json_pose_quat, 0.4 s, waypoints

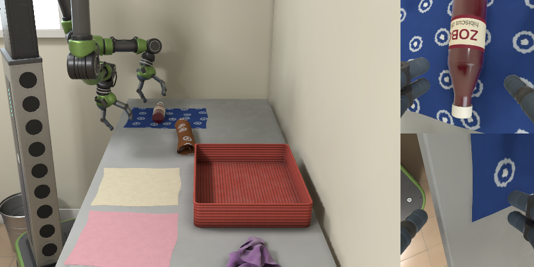R 261 -2 819, 44 -23 -87, 77 -39 50, 82, tips 0 -50 145, 12 49 147, -12 49 147. L 454 80 888, 9 -56 -82, -83 41 -37, 76, tips 0 47 146, 12 -46 146, -12 -46 147. Base. Camera -360 -2001 1587, 42 83 -37, 89 -45 0
{"right": {"position": [0.261, -0.002, 0.819], "rotation": [0.220, 0.823, 0.506, 0.132], "gripper": 0.082, "thumb": [0.000, -0.050, 0.145], "index": [0.012, 0.049, 0.147], "middle": [-0.012, 0.049, 0.147]}, "left": {"position": [0.454, 0.080, 0.888], "rotation": [0.103, 0.466, -0.834, 0.278], "gripper": 0.076, "thumb": [0.000, 0.047, 0.146], "index": [0.012, -0.046, 0.146], "middle": [-0.012, -0.046, 0.147]}, "base": [0.000, 0.000, 0.000]}

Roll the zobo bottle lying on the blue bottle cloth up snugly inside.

{"right": {"position": [0.260, -0.002, 0.819], "rotation": [0.221, 0.823, 0.506, 0.133]}, "left": {"position": [0.416, 0.145, 0.887], "rotation": [-0.025, 0.488, -0.836, 0.248], "gripper": 0.079, "thumb": [0.000, 0.048, 0.146], "index": [0.012, -0.047, 0.146], "middle": [-0.012, -0.047, 0.147]}}
